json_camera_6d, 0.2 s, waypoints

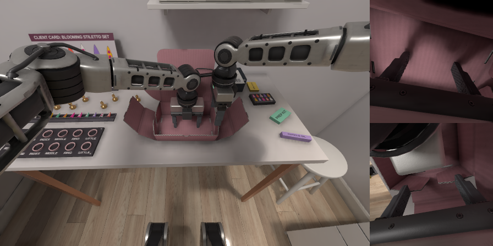R 111 -37 511, 0 68 73, 0 -73 68, 85. L 7 5 568, 0 64 77, 100 0 0, 80. Base. Head 0 50. Camera 452, 0 -65 -76
{"right": {"position": [0.111, -0.037, 0.511], "rotation": [-1.000, -0.002, -0.003, -0.001, -0.731, 0.682], "gripper": 0.085}, "left": {"position": [0.007, 0.005, 0.568], "rotation": [0.001, -0.770, 0.638, 1.000, 0.001, 0.000], "gripper": 0.080}, "base": [0.000, 0.000, 0.000], "head": [-0.001, 0.874]}

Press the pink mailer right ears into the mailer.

{"right": {"position": [0.112, -0.029, 0.526], "rotation": [-1.000, -0.002, -0.002, 0.000, -0.744, 0.669], "gripper": 0.077}, "left": {"position": [0.007, 0.014, 0.578], "rotation": [-0.002, -0.767, 0.642, 1.000, -0.001, 0.002], "gripper": 0.080}, "base": [0.000, 0.000, 0.000], "head": [-0.001, 0.873]}
